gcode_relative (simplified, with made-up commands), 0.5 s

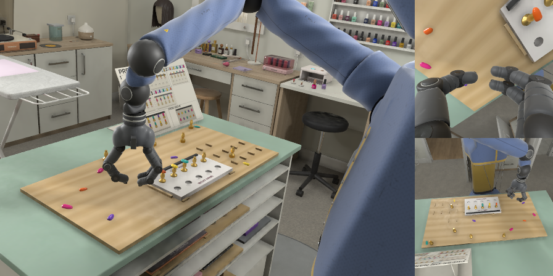R 699 46 886, -1 0 -100, -80 -59 1, 23, tips 0 -23 159, 15 22 160, -15 22 160. Base. Camera 87 861 1443, 41 -83 -37, -88 -47 9

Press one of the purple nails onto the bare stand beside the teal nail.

G91 G1 X4.9 Y77.3 Z-46.4 A0.1 B0.3 C-17.1 S22.6
